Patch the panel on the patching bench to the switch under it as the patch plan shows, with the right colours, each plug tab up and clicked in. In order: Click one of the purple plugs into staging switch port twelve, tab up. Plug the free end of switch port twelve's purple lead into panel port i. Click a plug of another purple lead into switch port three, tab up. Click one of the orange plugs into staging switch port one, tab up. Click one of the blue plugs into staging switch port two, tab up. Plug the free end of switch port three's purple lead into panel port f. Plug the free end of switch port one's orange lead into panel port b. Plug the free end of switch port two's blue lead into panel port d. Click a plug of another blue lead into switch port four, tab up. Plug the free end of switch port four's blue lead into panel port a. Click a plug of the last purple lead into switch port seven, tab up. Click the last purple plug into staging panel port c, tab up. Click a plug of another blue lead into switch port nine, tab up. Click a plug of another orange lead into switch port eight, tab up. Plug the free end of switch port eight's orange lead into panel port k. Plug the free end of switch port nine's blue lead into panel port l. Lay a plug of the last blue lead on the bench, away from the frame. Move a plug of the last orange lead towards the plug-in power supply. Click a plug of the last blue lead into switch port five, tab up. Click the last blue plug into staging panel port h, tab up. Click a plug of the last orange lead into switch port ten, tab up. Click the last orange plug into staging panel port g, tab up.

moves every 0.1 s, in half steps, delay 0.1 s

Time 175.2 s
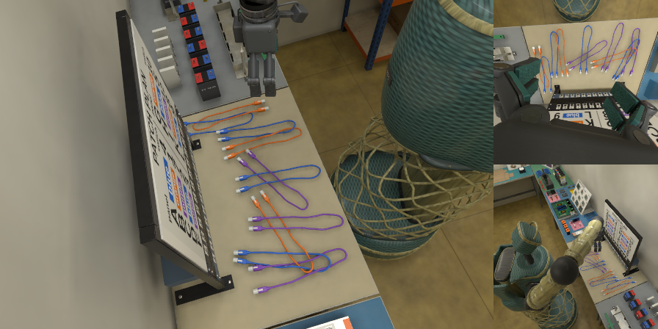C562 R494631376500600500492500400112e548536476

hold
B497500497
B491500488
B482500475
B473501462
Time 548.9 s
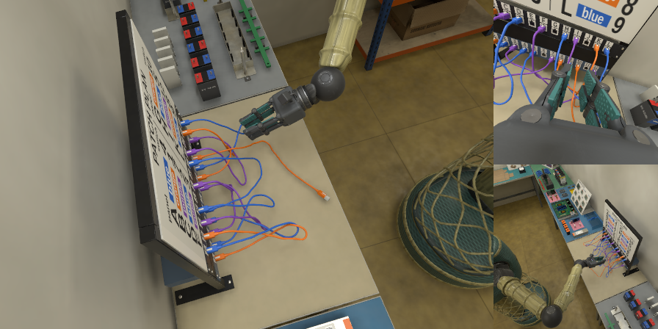C562 R485685377412534467465500594025e584625501

R578506452500436500500
R574512444500430500500
R572514442500428500500
R566518448500428498500
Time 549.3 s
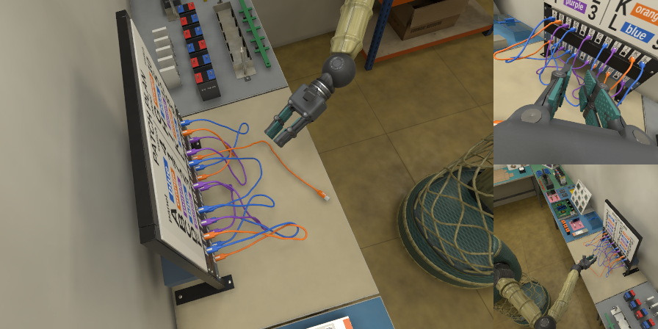C562 R502686367435534432428499569025e591629508

R558524458500428498500
R548534470500428500500
R540546480500428500500
R534550484500428498500e446506446
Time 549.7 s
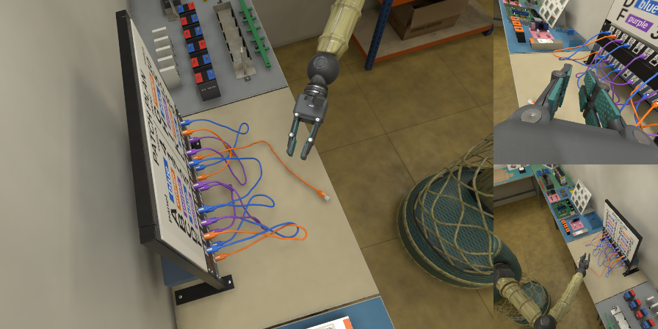C562 R513692359477534409403499524025e587628504

R534550482500428498500
R534552480500428498500
R534552478500428500500
R532552478500432500500
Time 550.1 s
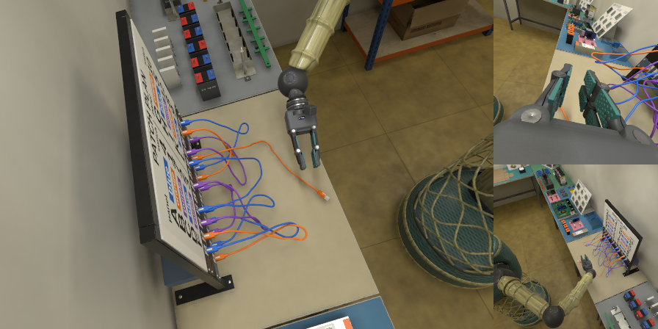C562 R520702356519534408402500479025e576628492

R528554480500438500500
R518554484500448498500
R508554488502460498500e454526414
R502542492502474500500
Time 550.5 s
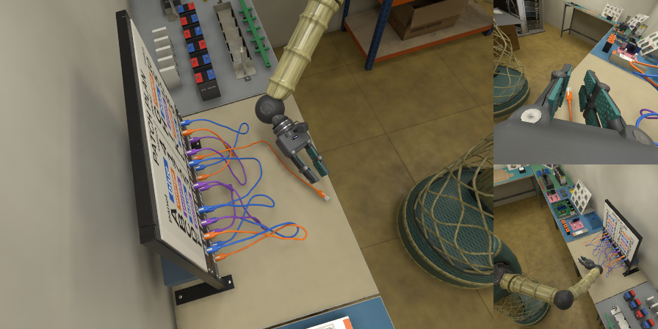C562 R525714352560534427423500436025e559631466

R502526496500486502500
R502510500500494502500
R502504500
hold
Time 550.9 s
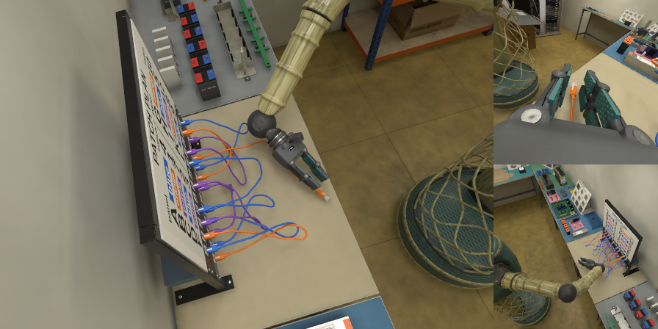C562 R525719352566534434429500429025e557633461

R500500498500500500500
hold
hold
R502502498496500504500
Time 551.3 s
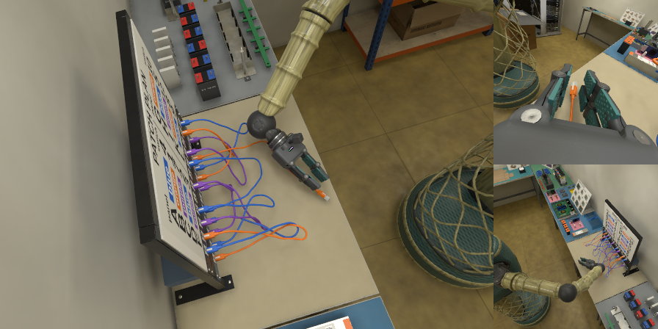C562 R525719351567534434429500429025e557633461

R504504496490498510500
R508508492480498520500
R512512490472498526500
R512518492474498524500
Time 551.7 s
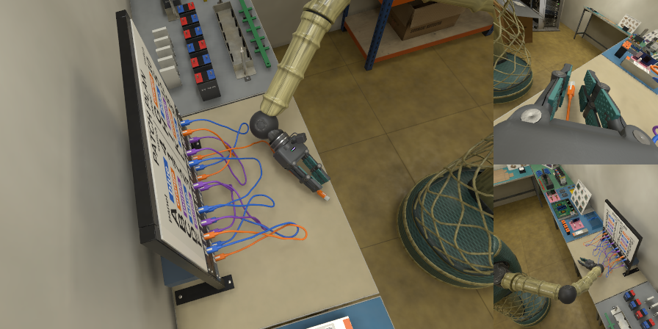C562 R526721350563534430432481429025e558636465

R506522494480498520500
R504518494488500512500
R504512496
R502504500
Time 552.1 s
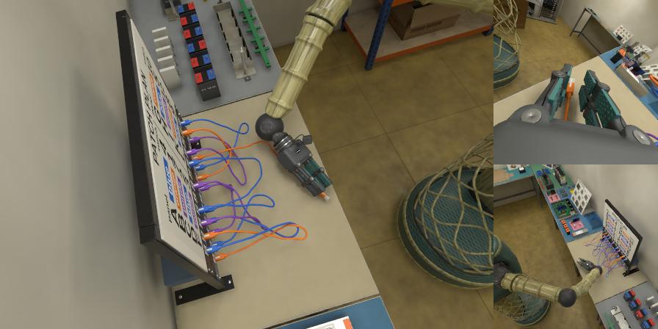C562 R527725349560533427434468432025e559640466

R500502500
hold
hold
hold
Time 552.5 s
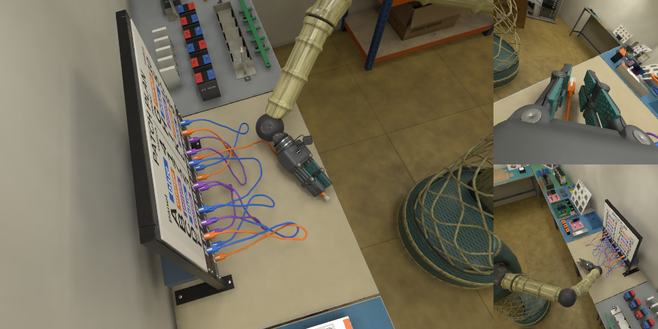C562 R527726349560533427434468432025e559640466

R502498500500500500490
hold
hold
hold
hold
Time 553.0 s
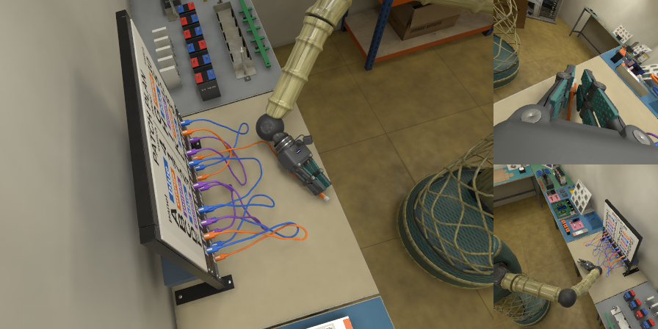C562 R527725349560533427434468432015e559640466

hold
R500500498506500496500
R498502496514500488500
R496502494522500482500e488492472
R496504494526500478500
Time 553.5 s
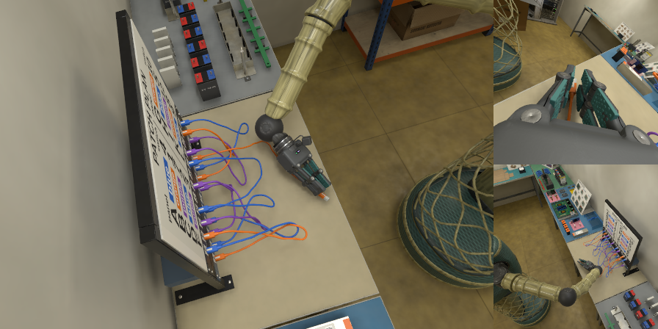C562 R527726349561533429433474430015e558639464

R496504496524500478500
R496504496520500482500
R498502496514500488500
hold
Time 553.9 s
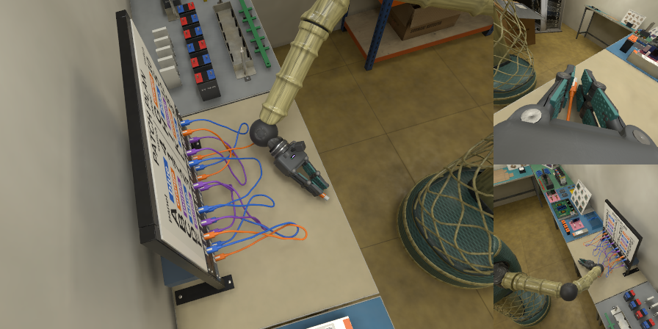C562 R526726348567535434431497428015e555637457

hold
hold
R500500500500500500493
R500500498500500500493
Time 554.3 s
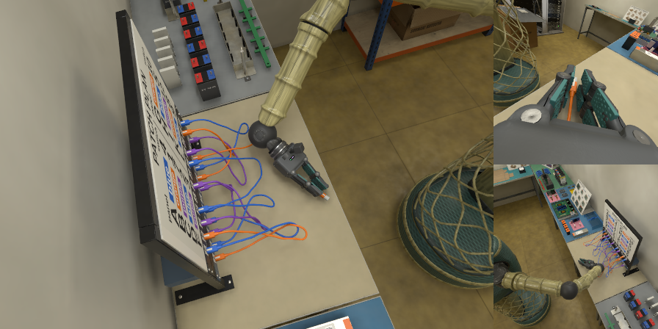C562 R526727348568535435431500428014e554637456

R500500498500500500493
R502498498500500500493
R502498500500500500494
R500498500500500502494
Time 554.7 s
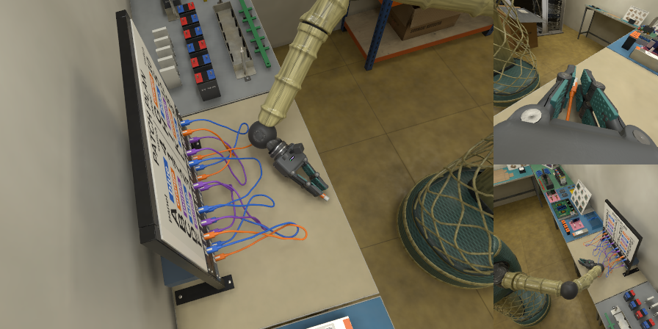C562 R526727348568535435431500428013e554637456

R500500500
hold
hold
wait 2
R502490498500498498500
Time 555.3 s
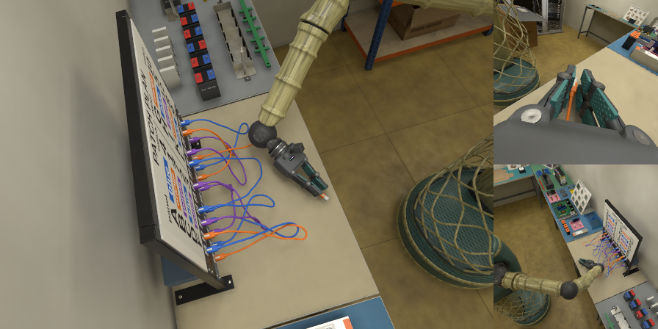C562 R526727348567535435431500428013e554637456

R502478498
R500462498500502500500
R496448500500512500500
R492438506498530500500
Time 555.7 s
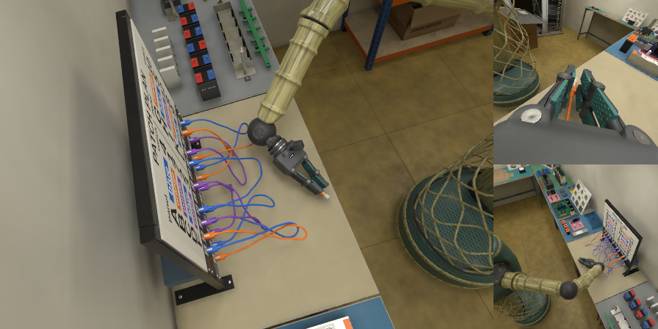C562 R525721348567535434430500429013e555634457

R486436512498546500500
R484436514500558500500e562480616
R482436512500562500500
R482436510498564500500
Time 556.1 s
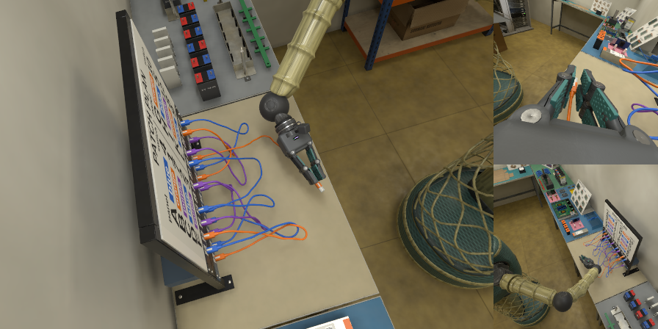C562 R522706350535535413407500462013e568628481

R482438510500564500500
R478442512500564500500
R472446514500564500500
R466450516500564500500
